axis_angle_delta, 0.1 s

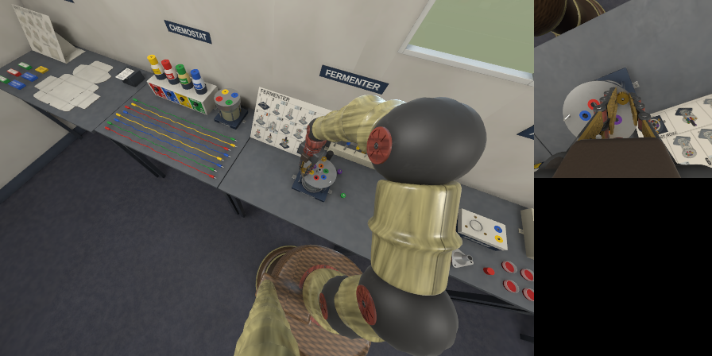R 490 220 955, -1 0 -100, 36 93 -1, 24. Base. Camera 34 218 1722, 40 17 -90, 40 -92 0

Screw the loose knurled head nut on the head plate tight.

position: 0.0 0.1 0.0; rotation: -0.03 0.01 -1.00 26.6; gripper: 1.9
base: 0.0 0.0 0.0
